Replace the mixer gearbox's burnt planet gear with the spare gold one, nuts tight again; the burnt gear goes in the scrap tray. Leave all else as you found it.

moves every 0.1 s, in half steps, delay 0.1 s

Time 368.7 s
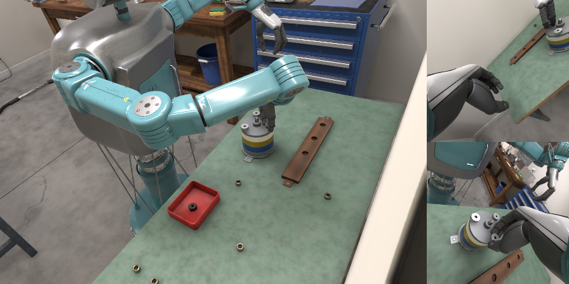C541 R522628406500600501491499600016t515531625i524561626m506562625e460588369 L535612488500600500421500561030t515476625i523430626m506431625e506574575

R501502499499550499500m500494497
R500500500500594500500t501513496i498493498e432496429
R499500499500608500500
R500500500501604499500e436466449
R500500500501598499500
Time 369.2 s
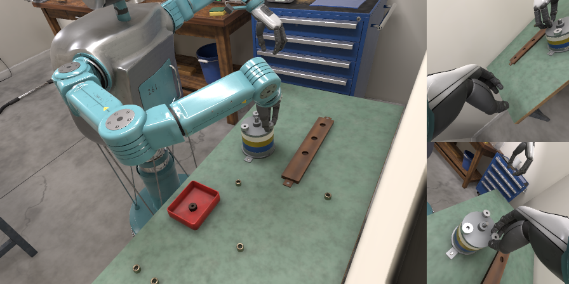C541 R522628406500600499551501586014t515533624i524561626m506563625e449587358 L535612488500600500421500561030t515476625i523430626m506431625e506575575

R500500500501592499500
R500500500501588499500e483456493
R500500500501590499500
R500500500501594501500
R501500499501598501500e534476528
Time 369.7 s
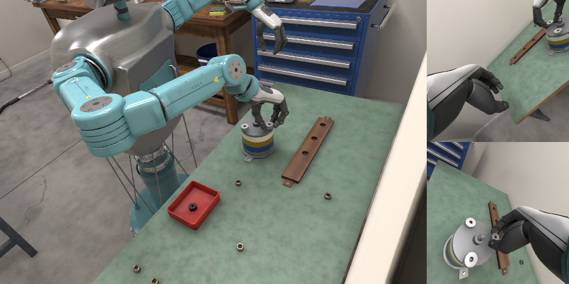C541 R522628407500600500598500520014t515533624i524561626m506563625e442576354 L535612488500600500420500561030t515476625i523430626m506431625e506574575

R501500499500608500500
R501500499500618500500e566478561
R501500499500624500500
R501500499499624499500e575492588
R500502500497624500500e566488594
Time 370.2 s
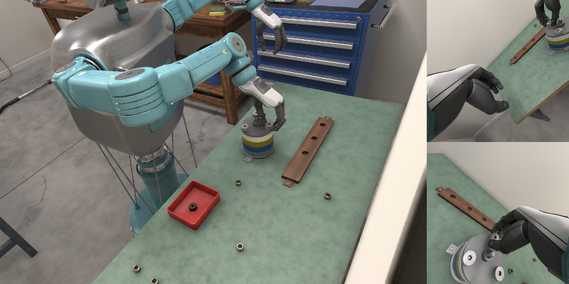C541 R522628407500600501568501427015t516532624i524561626m506562625e456571367 L535612488500600500421500561030t515476625i523430626m506431625e506574575

R499502499499624501500e555478597
R499502499499624501500e544472601
R499500499500622500500e541492595
R500500500499622499500
R499502499500610500500t501509497i499495498m500496499e530528575
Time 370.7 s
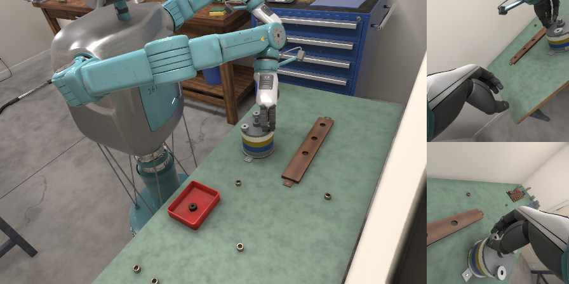C541 R523628407500600500463500407015t516532624i524561626m506562625e470567392 L535612488500600500421500561030t515476625i523430626m506431625e506574575

R499498499500568500500t500503500i500499500m500499500
R500494500500514500500t499500500i500501500m500501500
R499488499500448500500t500499500i500501500m500501500e488480465
R500480500501400499500t500499500i500502500m500502500e468438442
R500480500501380499500t500498500i500503500m500503500e458424439
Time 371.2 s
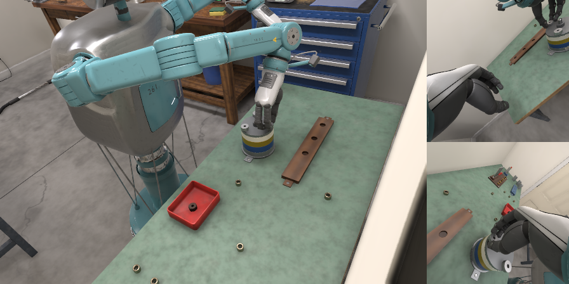C541 R523627407499600500449500414018t515530625i524563626m507563625e473570400 L535612488500600500421500561030t515476625i523430626m506431625e506574575

R499486499500378500500t500497500i500505500m500504500e449438428
R499494499500378500500m500502500e448470414
R499498501500378500500m500501500
R499500501501378501500
R497500500501378501500e432504410
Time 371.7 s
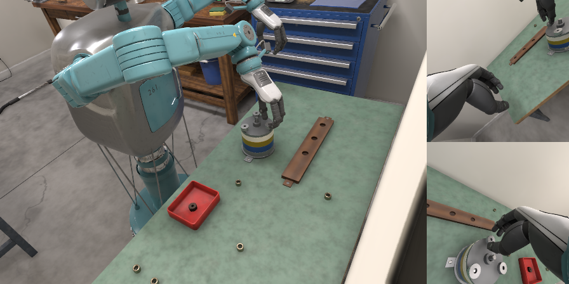C541 R523624407500600499555500417025t515527625i524568626m507567625e460557380 L535612487500600500421500561030t515476625i523430626m506431625e506575575

R499502499501378501500m500501500
R499502499500380500500e430524422
R499502499501392499500
R500500497503406500500
R501502499501414501500
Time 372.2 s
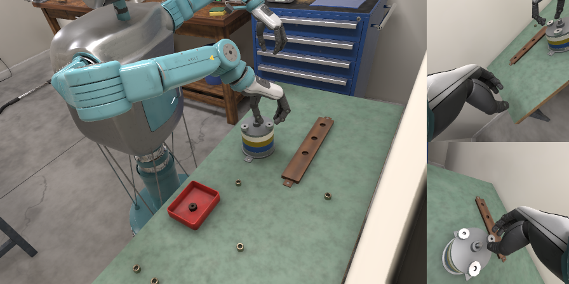C541 R522624407500600499600500506026t515527625i524568626m507568625e444561359 L535612487500600500421500561030t515476625i523430626m506431625e506574575

R503502497500416500500
R501500499500418500500e505566486
R501500499500414500500e524590497
R501502499500404500500e542598516
R501504499500394500500
